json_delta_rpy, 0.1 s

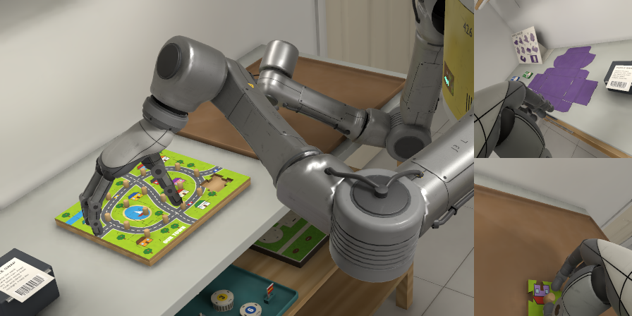R 412 -514 823, 0 0 -100, 0 -100 0, 8, tips 17 33 123, 18 68 124, 7 47 80, -11 44 71. L 694 223 1111, -1 0 -100, -97 -26 1, 104, tips 9 10 133, 25 -112 135, 6 -113 135, -11 -113 131. Base. Camera 569 1200 1764, -3 -85 -52, -99 9 -10

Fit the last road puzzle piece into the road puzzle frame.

{"right": {"position": {"x": 0.0, "y": 0.5, "z": -1.3}, "grip": 0.01, "thumb": {"thumb_x": 0.4, "thumb_y": 3.4, "thumb_z": 0.0}, "index": {"index_x": 0.1, "index_y": -1.8, "index_z": 0.0}}}
